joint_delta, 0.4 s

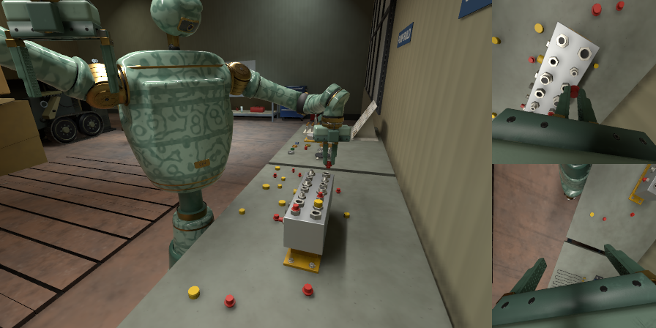R joints 142 59 -114 102 -110 131 -162, 382 -333 1383, 0 0 -100, 42 91 0, 110. L joints 46 58 -42 107 115 -126 37, 417 346 1097, 0 -2 -100, 70 71 -1, 14. Torso joints 492. Base. Camera 901 -368 1395, -76 56 -34, 60 80 -4

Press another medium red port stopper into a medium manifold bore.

L507441471481457506523486 B500500500
